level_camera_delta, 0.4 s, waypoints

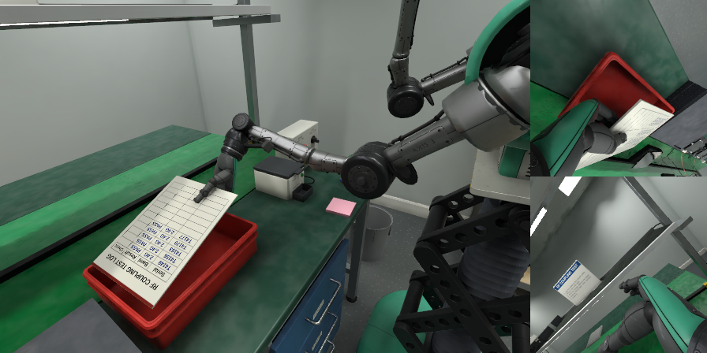R 112 -101 750, -89 6 -46, -46 -7 88, 96, tips 15 -12 123, 21 106 124, 4 106 125, -13 107 122, -28 104 102. L -180 359 548, -69 12 -71, -9 -99 -8, 0, tips 16 -42 124, 22 -54 126, 3 -53 125, -13 -52 121, -27 -50 109. Camera 1300, -3 48 87, 100 7 0

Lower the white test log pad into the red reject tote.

R500500500 L489537488513501493500t499467482i497520490m502508496r501502499l500500500
